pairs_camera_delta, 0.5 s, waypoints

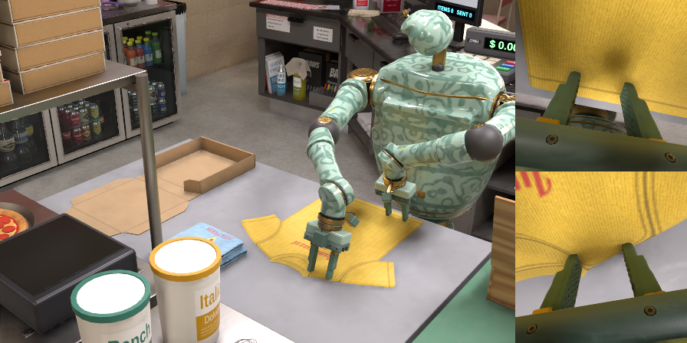R 162 257 1644, -17 96 24, 76 28 -58, 46. L 419 128 1909, 17 79 58, -77 -27 58, 45. Base. Camera 1810, -1 -90 -43

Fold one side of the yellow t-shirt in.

R: position x=+0 y=+3 z=+2 rotation rx=+0.0 ry=+0.1 rz=+0.1 grip=-3 | L: position x=+1 y=+3 z=+2 rotation rx=+0.0 ry=+0.1 rz=-0.2 grip=+1 | base forward=+0 left=+0 turn_left=+0.0
